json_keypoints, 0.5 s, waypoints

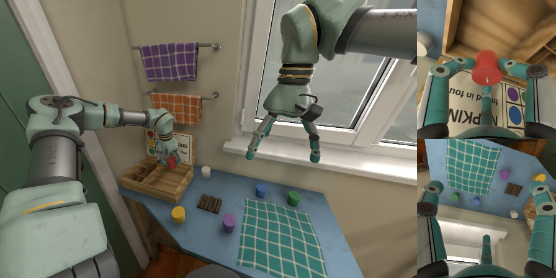R 446 82 368, 0 0 -100, 0 100 0, 142, tips 0 -82 147, 71 41 147, -71 41 147. L 466 524 125, 15 12 -98, -95 30 -11, 44, tips 0 31 146, 26 -15 146, -26 -15 145. Base. Head 34 28. Camera 101 54 550, 73 49 -47, 56 -83 0
{"right": {"points": [446.0, 81.7, 487.6, 445.5, 0.6, 367.7, 445.8, 162.7, 367.6], "thumb": [0.0, -81.8, 146.7], "index": [70.7, 40.8, 146.7], "middle": [-70.7, 40.8, 146.7]}, "left": {"points": [448.1, 510.1, 242.9, 435.5, 534.1, 121.6, 496.5, 514.8, 128.6], "thumb": [0.0, 31.1, 145.7], "index": [25.8, -14.7, 145.7], "middle": [-26.0, -14.6, 145.3]}, "base": [0.0, 0.0, 0.000], "head": [0.593, 0.486]}

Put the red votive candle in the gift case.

{"right": {"points": [446.0, 81.6, 487.7, 445.6, 0.5, 367.7, 445.9, 162.6, 367.8]}, "left": {"points": [420.2, 650.2, 233.4, 407.9, 670.2, 113.1, 457.3, 669.8, 118.2], "thumb": [0.0, 23.3, 143.3], "index": [15.0, -8.6, 141.5], "middle": [-15.8, -8.9, 141.5]}, "base": [0.1, 0.1, 0.000]}
